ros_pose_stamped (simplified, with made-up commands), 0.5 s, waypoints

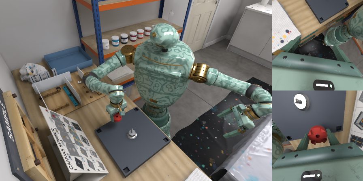R 451 -141 140, 0 -1 -100, 88 -47 0, 57. L 361 411 274, 14 -54 -83, -96 -27 1, 110. Base. Camera 977 171 934, -68 -26 -68, -39 92 4
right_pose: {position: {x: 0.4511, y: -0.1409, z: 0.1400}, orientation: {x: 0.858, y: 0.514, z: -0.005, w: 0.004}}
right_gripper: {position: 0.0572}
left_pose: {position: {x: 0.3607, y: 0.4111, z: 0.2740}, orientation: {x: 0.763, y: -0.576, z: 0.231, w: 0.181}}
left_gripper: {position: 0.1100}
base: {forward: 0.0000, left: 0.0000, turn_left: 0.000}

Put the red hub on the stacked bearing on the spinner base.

right_pose: {position: {x: 0.4659, y: -0.0321, z: 0.1390}, orientation: {x: 0.861, y: 0.508, z: -0.002, w: 0.002}}
right_gripper: {position: 0.0512}
left_pose: {position: {x: 0.3607, y: 0.4112, z: 0.2740}, orientation: {x: 0.763, y: -0.576, z: 0.232, w: 0.181}}
